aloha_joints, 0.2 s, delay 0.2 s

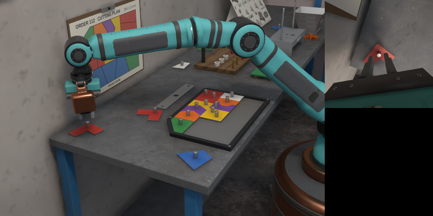R joints -33 42 52 0 86 -87, 888 528 834, 0 0 -100, -87 -50 0, 30. Base. Camera 187 1612 1465, 33 -84 -44, -94 -35 -4
[-0.568, 0.725, 0.911, 0.000, 1.502, -1.524, 0.27, 0.000, 0.000, 0.000]

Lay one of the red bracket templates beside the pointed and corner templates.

[-0.568, 0.729, 0.962, 0.000, 1.449, -1.524, 0.27, 0.000, 0.000, 0.000]
